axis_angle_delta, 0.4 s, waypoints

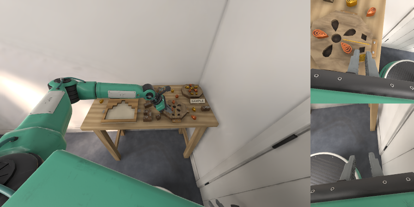R 257 -263 627, 59 26 -76, 43 -90 2, 30. L 606 79 876, 23 -60 -77, -93 -36 1, 14. Base. Head 18 45. Camera 130 26 1416, 67 22 -71, 31 -95 0

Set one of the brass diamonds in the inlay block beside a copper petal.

right position: 0.0 0.0 0.0
left position: 0.7 -1.9 -0.3; gripper: 1.0
base: 0.0 0.0 0.0
head: -0.1 -0.1
